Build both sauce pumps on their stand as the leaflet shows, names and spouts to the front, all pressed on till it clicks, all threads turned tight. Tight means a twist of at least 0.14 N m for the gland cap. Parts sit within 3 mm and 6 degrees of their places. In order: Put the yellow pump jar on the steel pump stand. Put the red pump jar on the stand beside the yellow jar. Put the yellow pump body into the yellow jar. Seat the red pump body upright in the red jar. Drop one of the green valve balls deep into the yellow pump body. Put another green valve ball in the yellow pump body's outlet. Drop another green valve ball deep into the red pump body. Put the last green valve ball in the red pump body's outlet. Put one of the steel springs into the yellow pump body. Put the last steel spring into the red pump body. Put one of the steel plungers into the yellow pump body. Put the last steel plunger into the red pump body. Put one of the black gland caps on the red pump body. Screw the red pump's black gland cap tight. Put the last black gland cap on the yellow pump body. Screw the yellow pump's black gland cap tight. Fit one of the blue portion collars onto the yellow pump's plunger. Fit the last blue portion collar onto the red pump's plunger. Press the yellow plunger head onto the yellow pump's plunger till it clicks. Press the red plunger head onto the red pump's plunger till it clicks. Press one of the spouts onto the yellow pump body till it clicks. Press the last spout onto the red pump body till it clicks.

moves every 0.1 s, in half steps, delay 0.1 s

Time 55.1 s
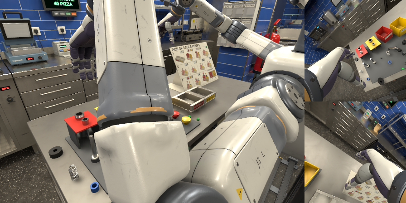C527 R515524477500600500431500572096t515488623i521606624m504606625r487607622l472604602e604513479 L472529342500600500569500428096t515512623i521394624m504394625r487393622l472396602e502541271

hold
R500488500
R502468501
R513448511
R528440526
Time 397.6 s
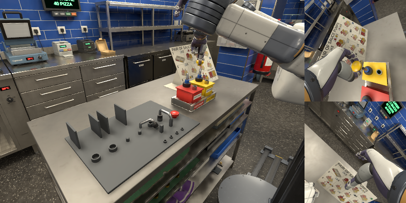C527 R547492512500600500417500556096t515488623i521606624m504606625r487607622l472604602e632490521 L564549474501600499474500403033t514477624i524429625m506429625r490458556l478458551e533494373

L504508493
L506508492
L505508495
L503510497
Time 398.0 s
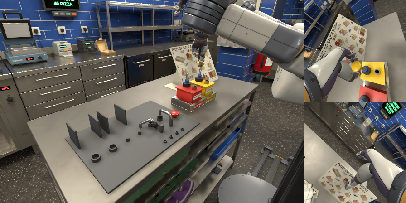C527 R547492512500600500417500556096t515488623i521606624m504606625r487607622l472604602e632490521 L565551472501600499474500403033t514477624i524429625m506429625r490458556l478458551e533494372

L500510500
L500506500
L500502500
L500502500
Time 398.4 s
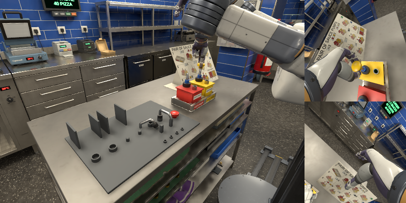C527 R547492512500600500417500556096t515488623i521606624m504606625r487607622l472604602e632490521 L566553472501600499474500403033t514477624i524429625m506429625r490458556l478458551e532495372

L500504500
L500504500
L500504500
L500504500
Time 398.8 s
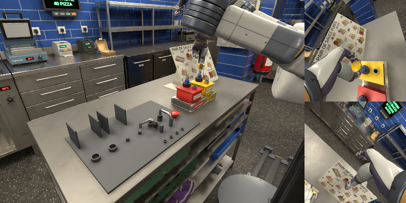C527 R547492512500600500417500556096t515488623i521606624m504606625r487607622l472604602e632490521 L566553472501600499474500403033t514477624i524429625m506429625r490458556l478458551e532495372

L500506500
L500510500
hold
L500500500
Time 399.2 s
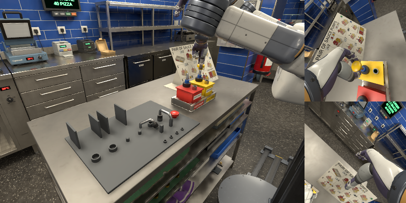C527 R547492512500600500417500556096t515488623i521606624m504606625r487607622l472604602e632490521 L566554472501600500474500403033t514477624i524429625m506429625r490458556l478458551e532495372

hold
hold
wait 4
Lt502476494i499513497m500512497l501501501
Lt504464486i498519494m499518493
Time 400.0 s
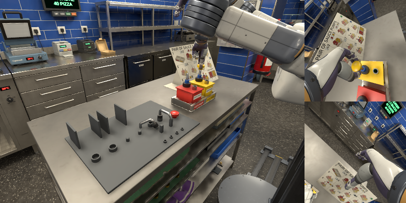C527 R547492512500600500417500556096t515488623i521606624m504606625r487607622l472604602e632490521 L566554472501600499474500403033t514477624i524429625m506429625r490458556l478458551e532496372

Lt504463486i498519494r500499500
Lt504462485i497520494m499519493l500500499
Lm500519493r500499499
hold
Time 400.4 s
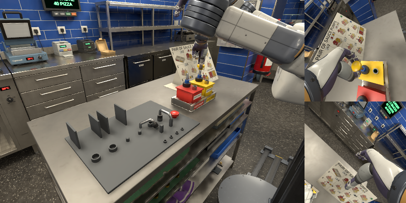C527 R547492512500600500417500556096t515488623i521606624m504606625r487607622l472604602e632490521 L566554472501600499474500403031t514476624i524430625m505430625r490457557l478459551e532496372

hold
L500502500
L500506500
L500510500
L500516500
L500518500
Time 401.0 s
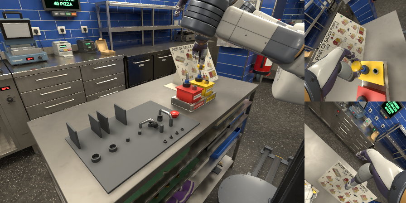C527 R547492512500600500417500556096t515488623i521606624m504606625r487607622l472604602e632490521 L566555472501600500474500403031t514476624i524430625m506430625r490457556l478459551e532496372

L498520501
L498524499
L498528499
L499530498498502499500
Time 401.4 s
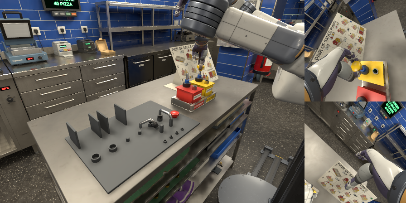C527 R547492512500600500417500556096t515488623i521606624m504606625r487607622l472604602e632490521 L566556472501600501474501403031t514476624i524430625m506430625r490457556l478459551e532496372

L498530501
L498532499
L499536498
L499540498
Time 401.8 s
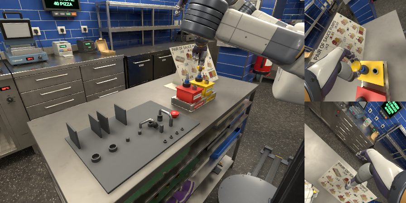C527 R547492511500600500417500556096t515488623i521606624m504606625r487607622l472604602e632490521 L566557472501600501474501403031t514476624i524431625m506430625r490457556l478459551e532498372

L498546501496500499500
L497502503498500499500
hold
L497504503
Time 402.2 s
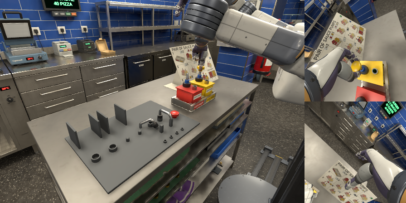C527 R547492512500600500417500556096t515488623i521606624m504606625r487607622l472604602e632491521 L566556472501600501474501403031t513477624i524431625m506430625r490457556l478459551e532498372

hold
hold
hold
hold
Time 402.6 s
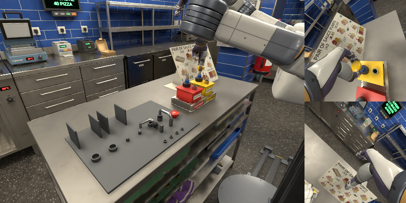C527 R547492512500600500417500556096t515488623i521606624m504606625r487607622l472604602e632490520 L566556472501600501474501403031t513477624i524431625m506430625r490457556l478459551e531498372

L499506498498500501500t503477494i499510498m500511497
Lt500498500i500501500m500501500
Lt500502500i500498500m500498500
Lt500503500i500496500m500496500
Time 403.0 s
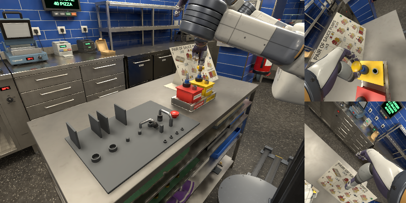C527 R547492512500600500417500556096t515488623i521606624m504606625r487607622l472604602e632490521 L566557472501600500474501403035t513479624i524430625m506429625r490457556l478459551e531498372

Lt501509499i500491500m500491500r500501502l500501501
Lt501509500i500490500m500490500r500502504l500501503
Lt501505500i500494500m500495500r500503505l501502506
Lt501500500r500501506
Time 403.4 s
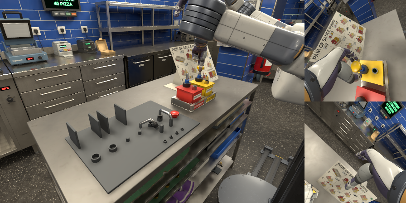C527 R547492512500600500417500556096t515488623i521606624m504606625r487607622l472604602e632490521 L566557472501600500474500403052t514487624i524421625m506420625r490459559l478460553e531498372

Li500501500l501500502
Lr500500504l500500502
Lr500500502
Lr500500502
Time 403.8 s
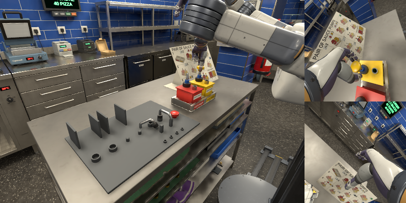C527 R547492512500600500417500556096t515488623i521606624m504606625r487607622l472604602e632490521 L566557472501600500474500403051t515486624i524421625m506420625r490460564l478461557e531498372

Ll501500502
L500496500
L500476500498500501500
L497452497t500501500i500498500m500499500
L490434484e506474478
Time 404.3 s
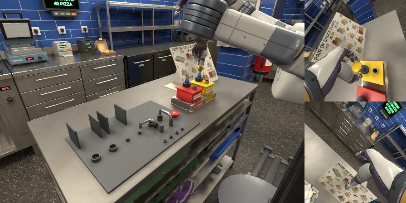C527 R547492512500600500417500556096t515488623i521606624m504606625r487607622l472604602e632490521 L566554472501600499474500403050t515486624i524421625m506420625r490459566l479461559e532497372

L477430467e505474457
L456452437501500502500
L439486413
L427514395
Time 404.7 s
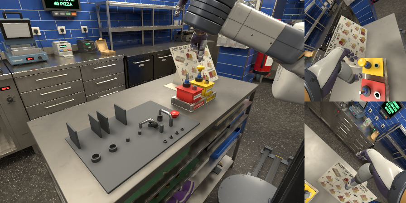C527 R547492512500600500417500556096t515488623i521606624m504606625r487607622l472604602e632490521 L560543463500600499474499403052t515487624i524419625m506419625r490459566l479461559e532493364

L421528391e502546384
L418534387e512546383
L423534388e521546391
L424544392e525552400
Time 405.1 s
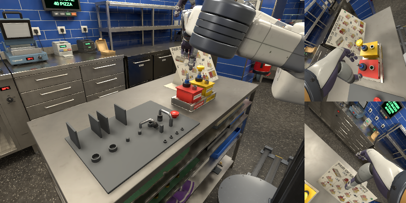C527 R547492512500600500417500556096t515488623i521606624m504606625r487607622l472604602e632490521 L543548441500600500474500403052t515487624i524419625m506419625r490459566l479461559e532502340

L427556397e530550409
L435578410e528546428
L447598425
L463614448
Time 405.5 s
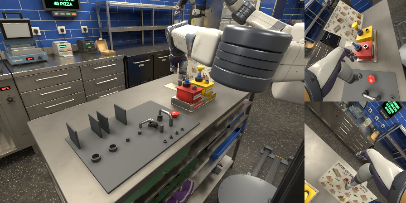C527 R547492512500600500417500556096t515488623i521606624m504606625r487607622l472604602e632490521 L530561421500600499474500403052t515487624i524419625m506419625r490459566l479461559e538512321

L475616467
L488598485
L494570493
L499536498
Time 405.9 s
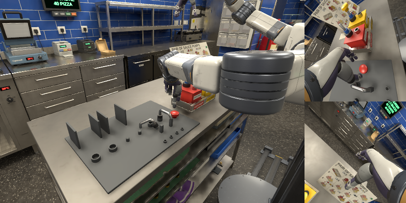C527 R547492512500600500417500556096t515488623i521606624m504606625r487607622l472604602e632490521 L525583415500600499474499403052t515487624i524419625m506419625r490459566l479461559e540521316

L500514500
hold
hold
hold
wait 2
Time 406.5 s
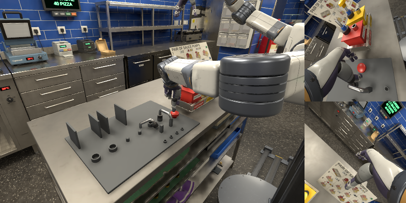C527 R547492512500600500417500556096t515488623i521606624m504606625r487607622l472604602e632490521 L525586415500600499474499403052t515487624i524419625m506419625r490459566l479461559e540522317

L502520501e499498502
L502540501
L501550502502500499500
L500546500
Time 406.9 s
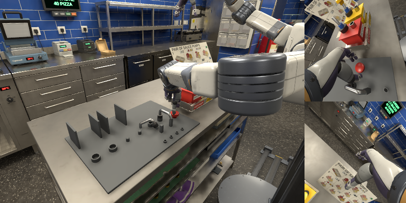C527 R547492512500600500417500556096t515488623i521606624m504606625r487607622l472604602e632490521 L525591415500600499474499403052t515487624i524419625m506419625r490459566l479461559e539522317

L500530500
hold
hold
Lt500494500i500506500m500506500
Lt500488500i500512500m500512500
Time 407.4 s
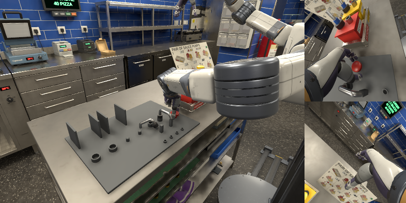C527 R547492512500600500417500556096t515488623i521606624m504606625r487607622l472604602e632490521 L525596415500600500474500403052t515487624i524419625m506419625r490459566l479461559e539524318

Lt500488500i500512500m500512500
Lt500490500i499510500m500510500
Lt500501500i499500500m501500500
Lt501495499i499501499m500502499r500500499l500500499
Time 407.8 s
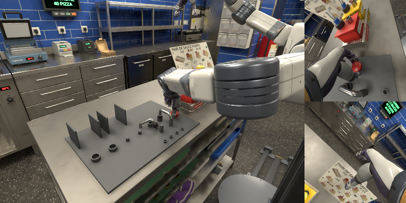C527 R547492512500600500417500556096t515488623i521606624m504606625r487607622l472604602e632490521 L525595415500600500474500403034t515479624i524430626m506430626r490459566l479461559e539524318

Lt501489498i499504499m500504498r500500497l500500497
Lt501486497i499506499m500506498
Lm500506498r500500497l501500497
Lt501486497i499508498m500508497r500500497l501499498
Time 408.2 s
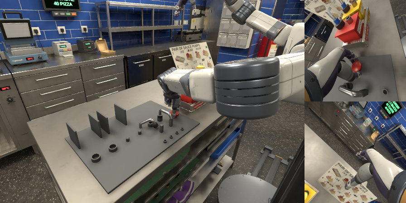C527 R547492512500600500417500556096t515488623i521606624m504606625r487607622l472604602e632490521 L525595415500600500474500403033t515478624i524429625m506429625r490460563l479461557e539524318

Ll501499498
Lr500500497l500500498
hold
Lr500499497l500500498
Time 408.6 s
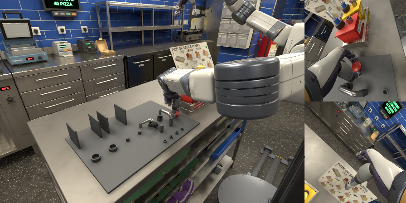C527 R547492512500600500417500556096t515488623i521606624m504606625r487607622l472604602e632490521 L525596415500600500474500403033t515478624i524430625m506430625r490460560l479460554e539524318

L500486500
L501460502
L503424510500496500500m500507498r500499498l500499499
L508394521500492500500e502464499
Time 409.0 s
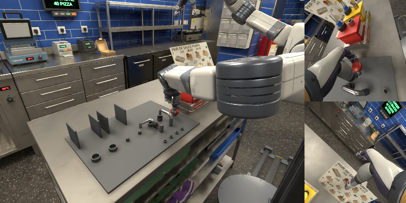C527 R547492512500600500417500556096t515488623i521606624m504606625r487607622l472604602e632490521 L525590416500600500474500403033t515478624i524430625m506430625r490459558l479460552e539524318

L517382541500484500500
L526382566498474501500
L536396590498466501500t500486497i500507499r499499499l500499499
L540408605500458500500e472432580
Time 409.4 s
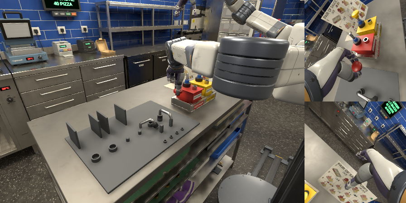C527 R547492512500600500417500556096t515488623i521606624m504606625r487607622l472604602e632491520 L530565428500600499491499400033t515478624i524430625m506430625r490458556l478459551e537513324

L541422609500456500500
L539432601499458498500
L533442584502466499500
L522458560502474499500
